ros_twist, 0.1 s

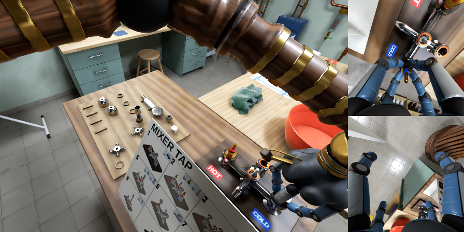R 557 -416 323, 0 0 -100, 0 100 0, 195, tips 0 -110 179, 109 0 179, 0 109 179, -109 0 179. L 798 50 108, 0 0 -100, 3 100 0, 28, tips 0 24 180, 23 0 180, -1 -24 180, -24 1 180. Base. Camera 439 43 569, 32 62 -71, 91 -41 4

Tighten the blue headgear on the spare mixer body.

right_twist: {linear: {x: 0.002, y: 0.004, z: 0.000}, angular: {x: 0.00, y: 0.00, z: 0.00}}
right_gripper: {position: 0.195}
right_thumb: {thumb_x: 0.000, thumb_y: 0.000, thumb_z: 0.000}
right_index: {index_x: 0.000, index_y: 0.000, index_z: 0.000}
right_middle: {middle_x: 0.000, middle_y: 0.000, middle_z: 0.000}
right_ring: {ring_x: 0.000, ring_y: 0.000, ring_z: 0.000}
left_twist: {linear: {x: 0.001, y: 0.004, z: -0.003}, angular: {x: 0.02, y: -0.04, z: -1.91}}
left_gripper: {position: 0.012}
left_thumb: {thumb_x: 0.000, thumb_y: -0.041, thumb_z: -0.020}
left_index: {index_x: -0.049, index_y: 0.001, index_z: -0.018}
left_middle: {middle_x: -0.002, middle_y: 0.048, middle_z: -0.023}
left_ring: {ring_x: 0.055, ring_y: -0.003, ring_z: -0.021}
cmd_vel: {linear: {x: 0.000, y: 0.000}, angular: {z: 0.00}}
